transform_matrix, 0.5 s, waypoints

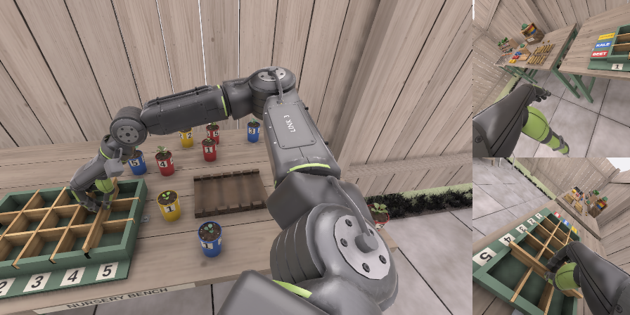R 509 -187 888, 2 6 -100, 70 71 6, 1, tips 16 41 124, 21 57 125, 4 56 125, -10 40 66, -22 39 60. L 452 328 1038, 1 -1 -100, -100 -9 -1, 96, tips 15 12 123, 21 -106 124, 4 -106 125, -13 -107 122, -28 -104 102. Base. Head -59 38. Camera 67 -73 1286, 41 -68 -61, -85 -52 0
right matrix: -0.712 0.702 0.021 0.509 0.702 0.710 0.058 -0.187 0.025 0.056 -0.998 0.888; gripper: 0.001; thumb: 0.016 0.041 0.124; index: 0.021 0.057 0.125; middle: 0.004 0.056 0.125; ring: -0.010 0.040 0.066; little: -0.022 0.039 0.060
left matrix: 0.089 -0.996 0.006 0.452 -0.996 -0.089 -0.008 0.328 0.009 -0.005 -1.000 1.038; gripper: 0.096; thumb: 0.015 0.012 0.123; index: 0.021 -0.106 0.124; middle: 0.004 -0.106 0.125; ring: -0.013 -0.107 0.122; little: -0.028 -0.104 0.102
base: 0.000 0.000 0.000
head: -1.025 0.659

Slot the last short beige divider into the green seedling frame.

right matrix: -0.712 0.702 0.021 0.511 0.702 0.710 0.057 -0.184 0.025 0.055 -0.998 0.885; gripper: 0.000; thumb: 0.017 0.058 0.117; index: 0.020 0.049 0.122; middle: 0.005 0.048 0.121; ring: -0.010 0.040 0.067; little: -0.020 0.039 0.060
left matrix: 0.089 -0.996 0.007 0.452 -0.996 -0.089 -0.007 0.328 0.008 -0.006 -1.000 1.038
